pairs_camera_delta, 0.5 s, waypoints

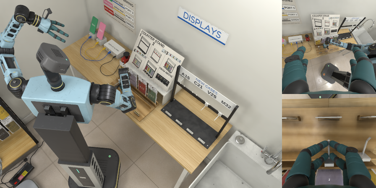R -126 -34 1873, 1 55 84, -70 -59 39, 1, tips 19 -9 130, 19 8 131, -19 8 131, -19 -8 131. L -442 -345 1319, 72 26 65, 40 61 -69, 112, tips 19 66 131, 19 -66 131, -19 -66 131, -19 66 131. Base. Camera 1587, 1 -56 -83

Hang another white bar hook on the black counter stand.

R: position x=+118 y=+34 z=-148 rotation rx=+7.6 ry=+7.1 rz=-5.1 grip=-1 thumb thumb_x=+0 thumb_y=+4 thumb_z=-2 index index_x=+0 index_y=-6 index_z=-3 middle middle_x=+0 middle_y=-6 middle_z=-3 ring ring_x=+0 ring_y=+6 ring_z=-3 | L: position x=+1 y=+1 z=-1 | base forward=+0 left=+0 turn_left=+0.0
